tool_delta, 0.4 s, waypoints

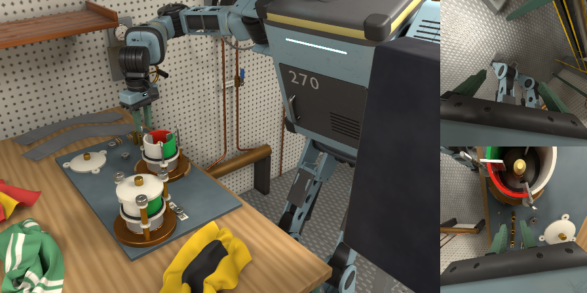R -246 571 1104, 0 100 0, -62 0 -79, 28. L 369 779 803, -26 95 15, -88 -30 37, 110. Base. Camera 1487, -1 51 86, 100 3 0

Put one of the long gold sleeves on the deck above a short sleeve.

R499499529500500500500 L500500500 B500500500
